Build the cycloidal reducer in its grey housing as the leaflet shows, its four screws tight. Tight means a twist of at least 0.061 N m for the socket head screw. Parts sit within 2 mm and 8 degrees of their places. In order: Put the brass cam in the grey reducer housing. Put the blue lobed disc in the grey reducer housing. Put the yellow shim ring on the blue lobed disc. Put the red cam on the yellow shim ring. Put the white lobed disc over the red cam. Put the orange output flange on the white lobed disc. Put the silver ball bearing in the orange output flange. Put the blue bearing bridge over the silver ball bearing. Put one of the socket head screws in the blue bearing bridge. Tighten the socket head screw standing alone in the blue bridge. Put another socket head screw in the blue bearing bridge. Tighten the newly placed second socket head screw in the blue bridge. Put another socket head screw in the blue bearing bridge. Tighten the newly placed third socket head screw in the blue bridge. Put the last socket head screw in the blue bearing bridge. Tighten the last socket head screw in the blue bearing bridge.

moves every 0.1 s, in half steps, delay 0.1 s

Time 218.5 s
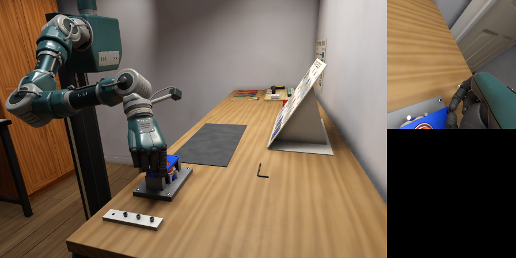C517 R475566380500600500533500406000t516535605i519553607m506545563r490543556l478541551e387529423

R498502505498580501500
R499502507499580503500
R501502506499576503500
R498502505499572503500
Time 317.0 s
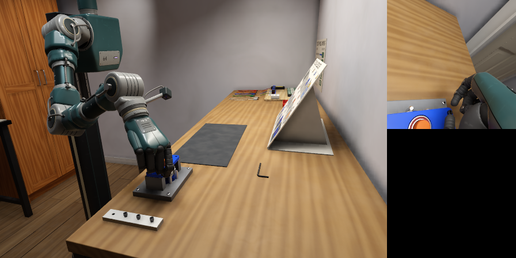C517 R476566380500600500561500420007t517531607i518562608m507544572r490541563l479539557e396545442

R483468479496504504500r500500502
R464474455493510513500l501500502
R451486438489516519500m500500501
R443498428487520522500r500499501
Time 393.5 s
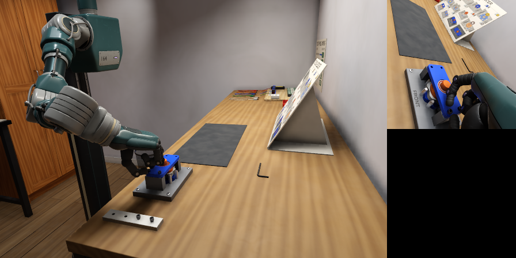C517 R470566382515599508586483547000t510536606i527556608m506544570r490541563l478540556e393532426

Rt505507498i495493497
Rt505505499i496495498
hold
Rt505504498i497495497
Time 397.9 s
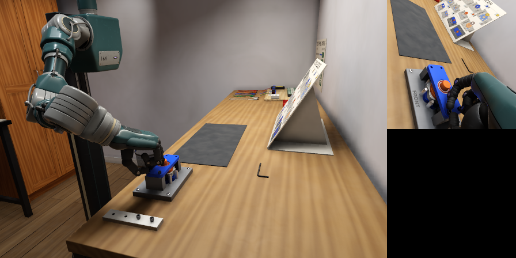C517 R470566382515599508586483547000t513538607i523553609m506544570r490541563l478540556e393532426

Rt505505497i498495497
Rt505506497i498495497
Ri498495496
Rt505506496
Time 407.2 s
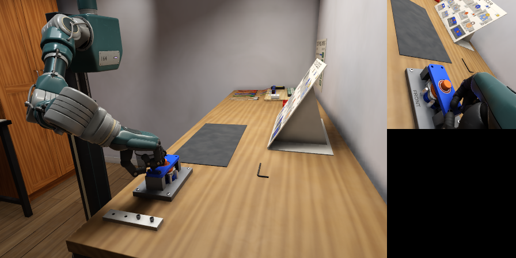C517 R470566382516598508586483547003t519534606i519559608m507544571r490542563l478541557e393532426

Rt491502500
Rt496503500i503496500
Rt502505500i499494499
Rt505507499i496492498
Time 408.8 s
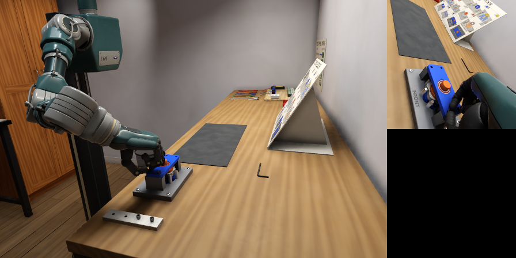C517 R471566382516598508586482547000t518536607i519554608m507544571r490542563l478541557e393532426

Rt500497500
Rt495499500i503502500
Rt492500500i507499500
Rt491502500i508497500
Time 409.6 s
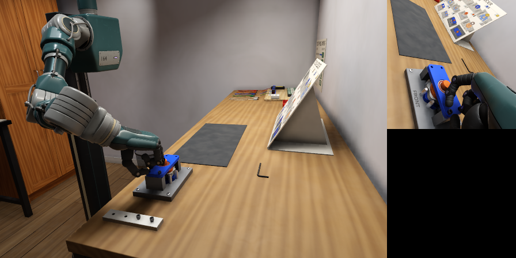C517 R470566382516598508586482547000t509537606i526554608m507544571r490542563l478541557e393532426

Rt505504499i497495498
R499498503
Rt506504498i498496497
Rt505505497i497496496
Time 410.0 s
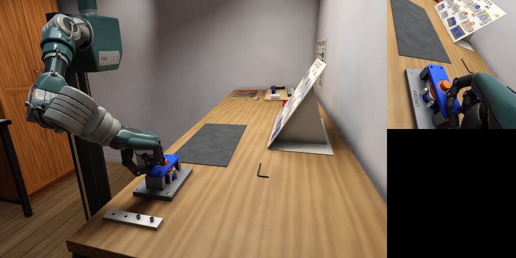C517 R471566382516598508586482547000t512538607i524552609m507544571r490542563l478541557e393532426

Rt506505497
Ri497495497
Rt505505497
hold
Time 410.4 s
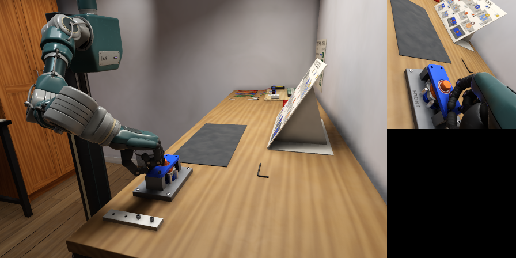C517 R470566382516598508586482547000t516537607i521554608m507544571r490542563l478541557e393532426

Ri500495497
Rt501499499i499502499
Rt502498499i499505500
Rt501497499i499505500
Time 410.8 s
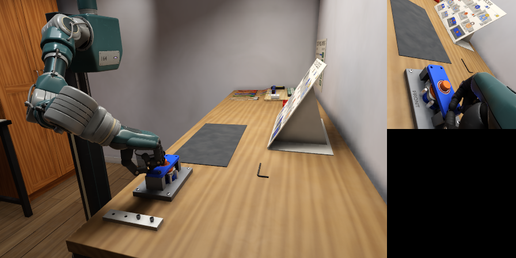C517 R471566382516598508586482547000t518536607i519554608m507544571r490542563l478541557e393532426

Rt498498500i502503500
R499496503t493499500i506500500
Rt490501500i508497500
Rt492502500
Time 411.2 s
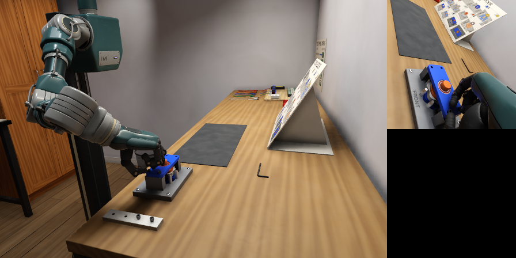C517 R471566383516598508586482547003t516534606i521559608m507544571r490542563l478541557e393532426

Rt497504500i501496499
Rt503506499i498494498
Rt506507499i496492498
Rt506505499
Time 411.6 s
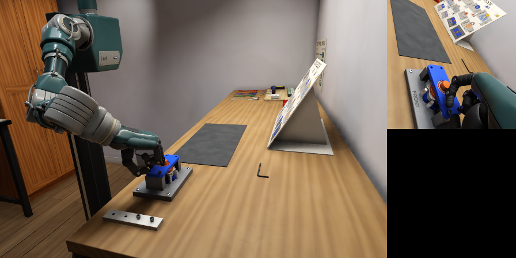C517 R471566383516598508586482547000t510538606i526553607m507544571r490542563l478541557e393532426

hold
Ri497496497
Rt505504497
Rt506504497i497496497
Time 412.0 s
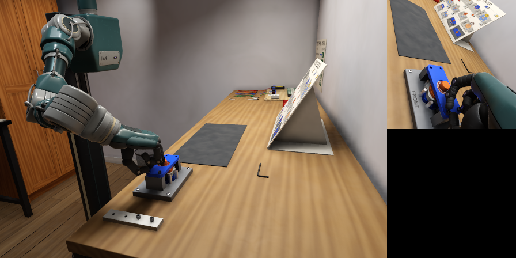C517 R471565382516598508586482547000t512538607i524552608m507544571r490542563l478541557e393532426

Ri497496497
Rt506505497i497496497
R497500504
Ri499495497
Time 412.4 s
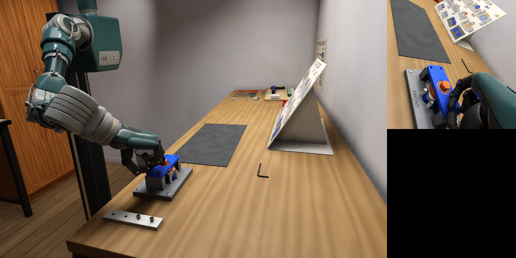C517 R471565382516598508586483547000t516537607i521553609m507544571r490542563l478541557e393532426

Rt502499499i499501499
Rt502498499i499503499
Rt501497500i499505500
Rt498497500i500504500
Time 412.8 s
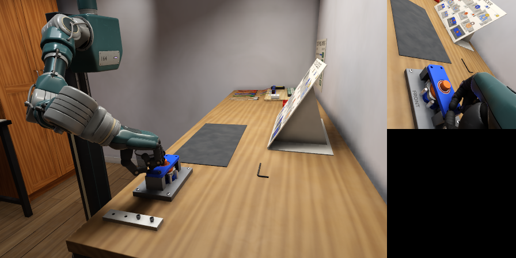C517 R470566382515598508586483547000t519536606i519555608m507544571r490542563l478541557e393532426

R499496503t495499500i504501500
Rt492500500i508498500
Rt491502500i507497500
Rt495503500i504496500
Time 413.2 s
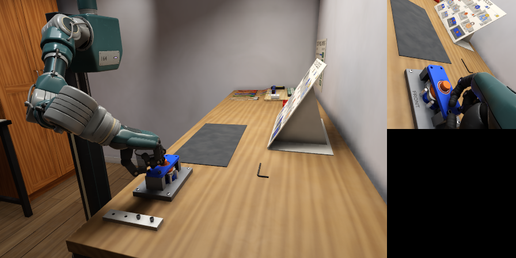C517 R471565383516598508586482547002t514534606i523558608m507544571r490542563l478541557e393532426

Rt500505500i499495499
Rt504507499i496493498
Rt505507498i495493497
Rt505504499
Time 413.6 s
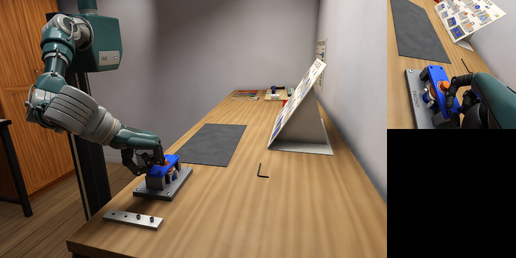C517 R470565382516598508586482547000t511539606i525551607m507544571r490542563l478541557e393532426

Ri499499500
Rt505502498
Rt505502498i499500500
Rt506503498
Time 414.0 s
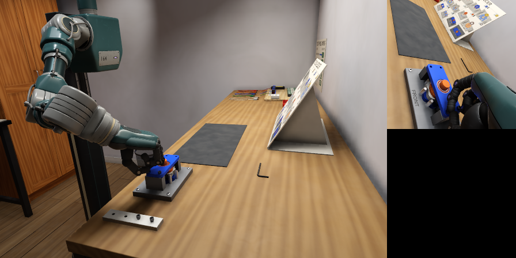C517 R470565382516598508586482547000t512540606i522548606m507544571r490542563l478541557e393532426

Rt506503498i498500499
hold
Rt505504497
Rt504504498
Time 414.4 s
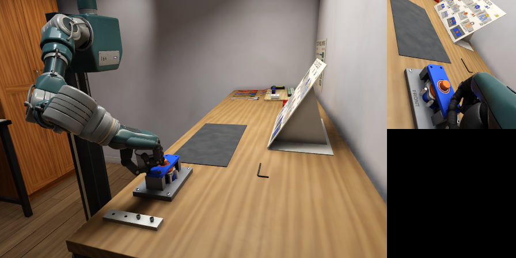C517 R470565382516598508586482547000t516538606i520550606m507544571r490542563l478541557e393532426

Rt502496501i499506502
Rt502494501i499509502
Rt501495500
Rt497497500i503504500
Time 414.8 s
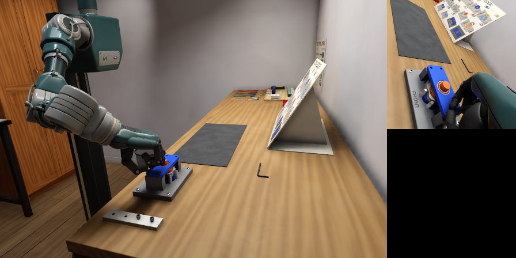C517 R471565383516598508586482547000t519537605i519555608m507544571r490542563l478541557e393532426

Rt492500501i506500500
Rt490501501i508497500
Rt493502500i505496500
Rt498504499i501495499
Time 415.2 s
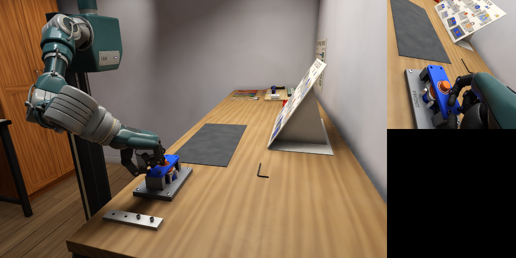C517 R471565382516598508586482547002t512534606i525558608m507544571r490542563l478541557e393532426

Rt503506499i497493498
Rt505507498i495492497
Rt505504499i496495498
Rt505503499
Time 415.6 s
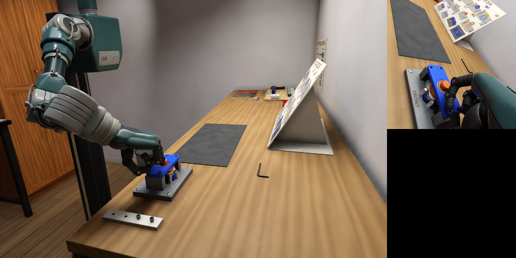C517 R470565382516598508586482547000t511539606i524549606m507544571r490542563l478541557e393532426

Rt505503499
Ri499500500
Rt506503498
Ri499500500
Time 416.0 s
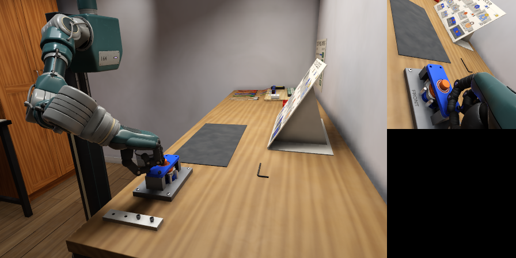C517 R470565382516598508586482547000t512540606i522548606m507544571r490542563l478541557e393532426

Rt507503498i499500500
hold
hold
Rt503503498i500500499
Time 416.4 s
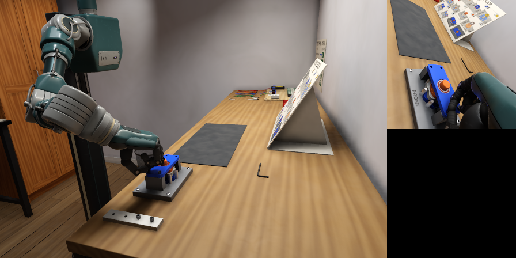C517 R470565382516598508586483547000t517538606i520550606m507544571r490542563l478541557e393532426

Rt502499499i499504501
Rt502496500i498508502
Rt502496500i498508502
Rt501497500
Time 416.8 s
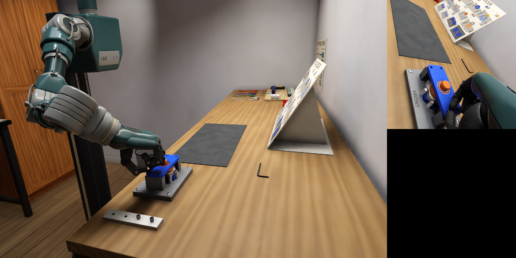C517 R471565383516598508586482547000t519535606i519556608m507544571r490542563l478541557e393532426

Rt499498500i500502500
Ri501501499
Rt498500500
Rt501500500i499500500m500500501l500500501
Rt500500501i499502500m500499503r500498503
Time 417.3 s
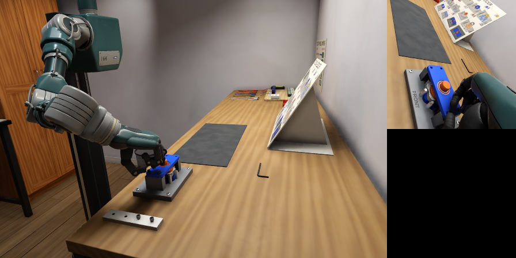C517 R471565383516598508586482547003t518533606i519559607m507544571r490542563l478541557e393532426

hold
Rt499498500i500503500l501500501
Rl501498502
R499500503l500499501
Rl500499501
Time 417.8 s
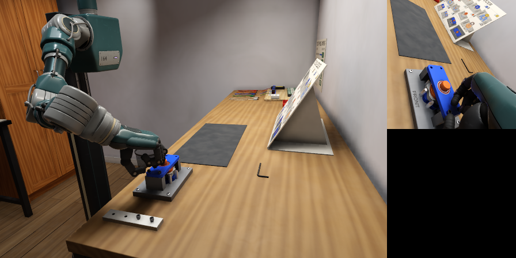C517 R470565382516598508586482547006t518532606i518562608m507543574r490540566l478539559e393532426

hold
R499500503
hold
hold
hold
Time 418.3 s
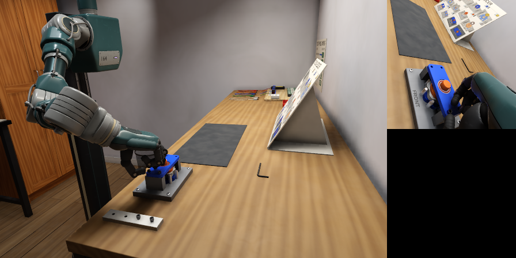C517 R471566382516598508586482547007t518531606i518562608m507543574r490540566l478539559e393532426

R498500505
hold
R499500503
hold
R499500503
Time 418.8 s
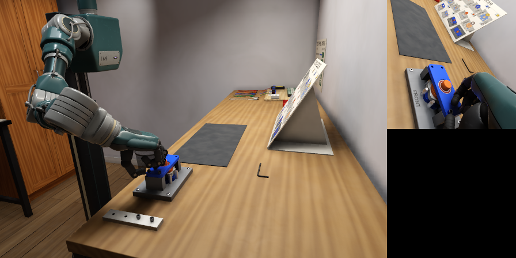C517 R471566383516598508586482547007t518531606i518562608m507543574r490540566l478539559e393532426

hold
R499500503
Rt500499501
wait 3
R497498504
R497496504
R499494503t500498501
R498494501
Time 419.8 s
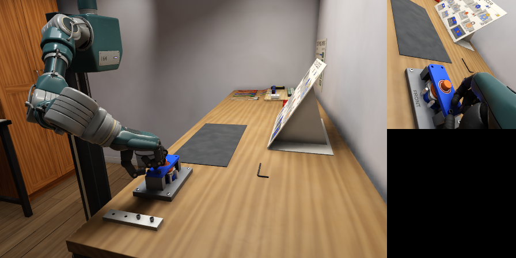C517 R471566383516598508586483547007t518531606i518562608m507543574r490540566l478539559e393532426

R496494502t499500500
Rt500501500
hold
R499498503
hold
Rt500503499i500497500
Rt500505499i500495500
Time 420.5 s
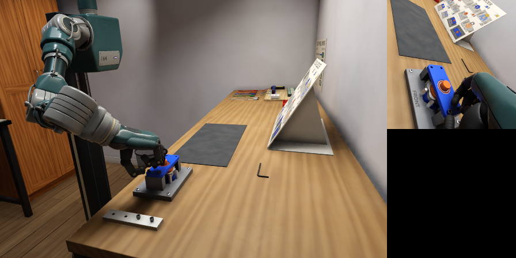C517 R470565382516598508586482547007t517531607i518562608m507543574r490540566l478539559e393532426

Ri500495500
Rt500503500i501495500
Ri501495500
Rt500502500i501495500
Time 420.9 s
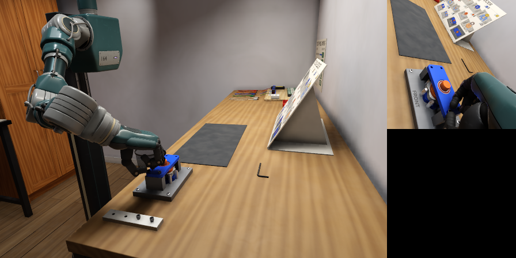C517 R470565382516598508586482547000t517536606i519556608m507543574r490540566l478539559e393532426

Rt500502500i500496500
Rt500499500i500499499
Rt501502498i501496497m500500499r500500499l501500499
Rt501504497i501494496m500500497r500500497l501501497
Rt501506497i501493496
Rt501507497i502492496m500500497r500500497l501500497
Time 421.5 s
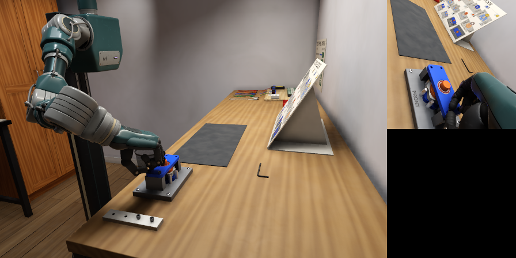C517 R471566382516598508586482547000t518536606i519554608m507543573r490540565l479539558e393532426

Rm500500497r500500497l500500498
Ri501492495m500500497r500500497l500500498
Rm500500497r500500497l500500498
hold
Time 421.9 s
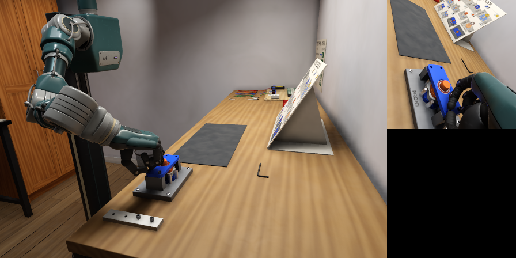C517 R471566382516598508586482547000t518537606i521554609m507543569r490540561l479540555e393532426

Rm500500497r500501497l500501498
hold
hold
Rm500501498r499501499l500501499
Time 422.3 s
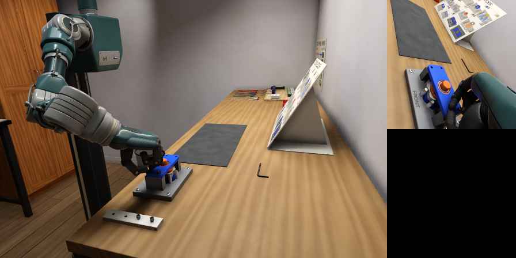C517 R470566383516598508586483547000t518537606i520554609m507543565r490541557l478541552e393532426

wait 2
R499496503503506501500m500501499r500502499
R499498503504518503500
R499498503504528503500
R499498503504530503500
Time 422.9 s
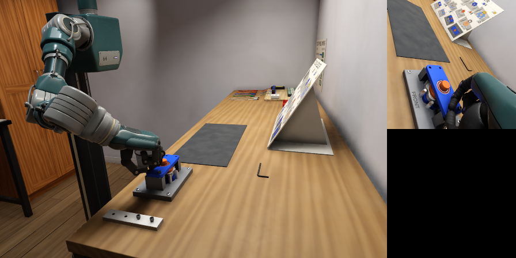C517 R470566382515598509589483542000t518537606i520554609m507545563r490543556l478542551e392533427

R499498503505530502500
R499498503505530502500
R499498503504530503500
R499498503504530503500
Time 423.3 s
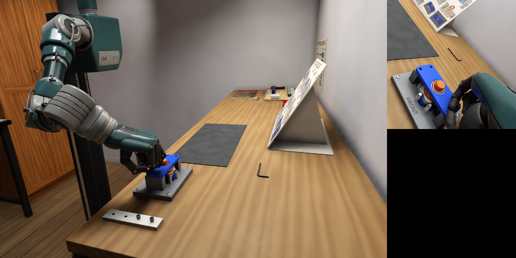C517 R470565382515598509597483520000t518537606i520554609m507545563r490543556l478542551e388537430

R500498504504530503500
R500498504504530503500
R499498503505530502500
R499498503505530502500
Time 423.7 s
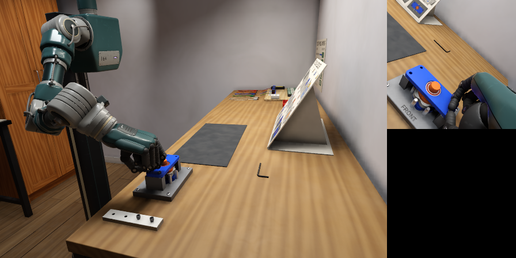C517 R470565382515599508599485497000t518536606i520554609m507545563r490543556l478542551e385541434

R499498503504530503500
R500498504504530503500
R499498503504530503500
R497498504506530504500
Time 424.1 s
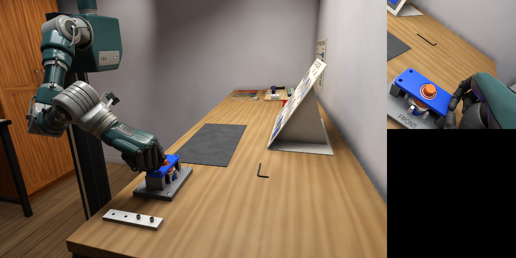C517 R470565382516598508596487474000t518536606i520554609m507545563r490543556l478542551e383544438

R497500504506530504500
R499500503504530503500
R500498504502524504500
hold
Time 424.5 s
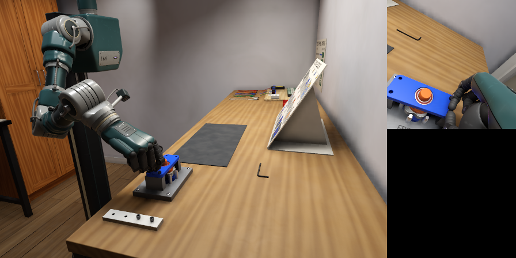C517 R470565382516598508587490452000t518536606i520553609m507545563r490543556l478542551e384546441

hold
hold
R499500503500504500500
R499500503503512501500
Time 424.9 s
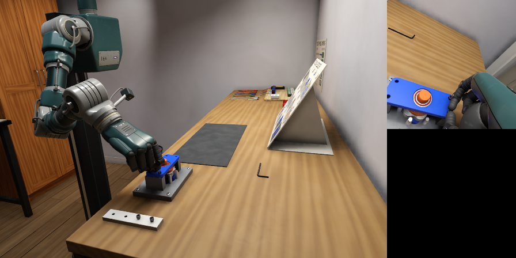C517 R470565382515598508585491447000t518536607i520553609m507545563r490543556l478542551e384547442

R499500503504518503500
R500500504503516501500
R500498504500508500500
hold
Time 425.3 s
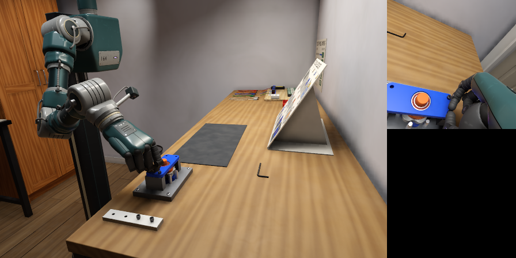C517 R470565382516598508578493438000t518536607i520553609m507545563r490543556l478542551e385548444

hold
Rt500504498i500496498e471484474
Rt501500500i500499500
Rt500499500i500501500
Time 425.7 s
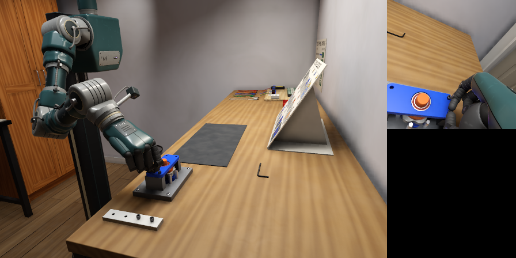C517 R470565382516598508578493438000t517536607i519553609m507545563r490543556l478542551e383547442

Rt500498500i500502500
Rt500497500i500503500
Rt500499500i499504500m500499505r500498504l500499501
Rt500502500i499503499m500498507r500499503l501498505
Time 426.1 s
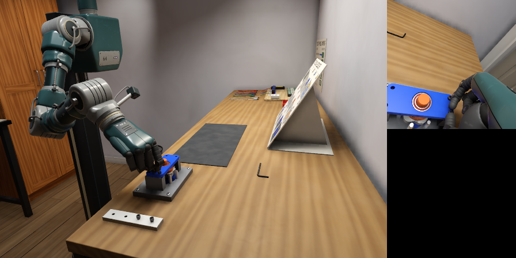C517 R470565382516598508578493438002t517534607i519556609m507545563r490543556l478542551e382546441

Rt500502500m500498507r500498506l500499504
Rm500500506r500500504l500499503
Rm500500502r500500504l500500502
Rm500500502r500500502
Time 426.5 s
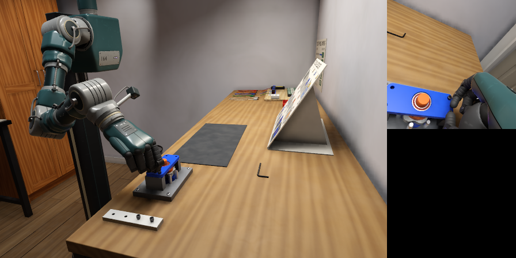C517 R470565382516598508578493438000t518536607i518558608m507543572r490541562l478540556e382546441

Rm499500502r500500502l501500502
Rr500500502
Rt500497500i500503500l500500502
R499496503r500499501
R499492503500494500500
R499486503497480499500l501499501
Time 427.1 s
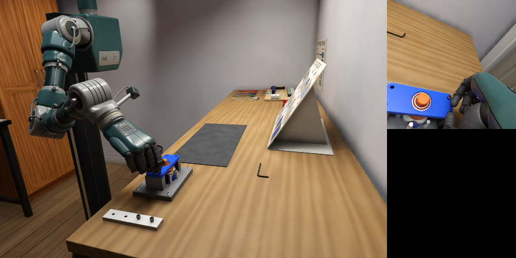C517 R470565382516598508578493438004t518534606i518561608m506543574r490541566l478540559e382546441

R498486501494466496500
R498490501493454495500
R499492503493448495500
R499492503490446494500
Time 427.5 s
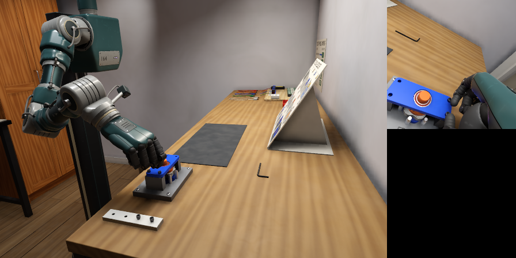C517 R470563382515599508590490458005t518533607i518561608m506543574r490540566l479539560e380543436

R499494503490446494500
R499494503493446495500
R499492503493446495500
R499494503491446496500
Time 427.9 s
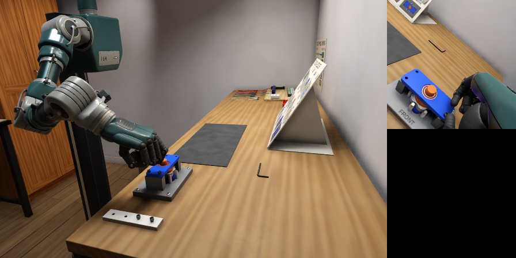C517 R470562382515598508599485498005t518533607i518561608m506543574r490540566l479539560e381537430

R499496503491446496500
R499498503493446495500
R500504504494458496500
R499510503496480497500
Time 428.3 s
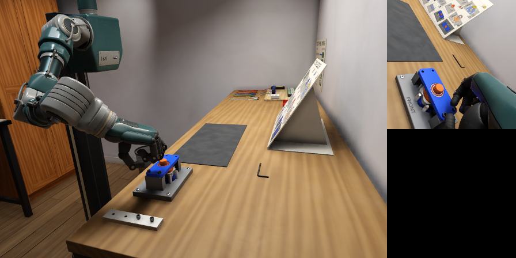C517 R470562382515598509591483539005t518533607i518561608m506543574r490540566l479539560e387530424

R499514503
R499512503
R499510503
R499508503
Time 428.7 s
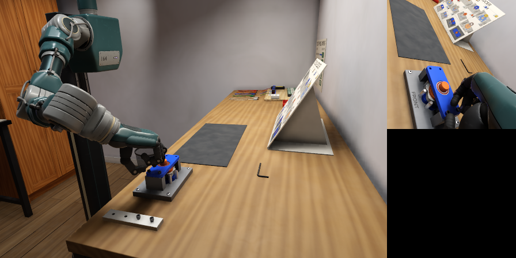C517 R470565382516598509586482547005t518533607i518561608m506543574r490540566l479539560e390529424

hold
hold
hold
R498498505494498510500t500505500i500495500
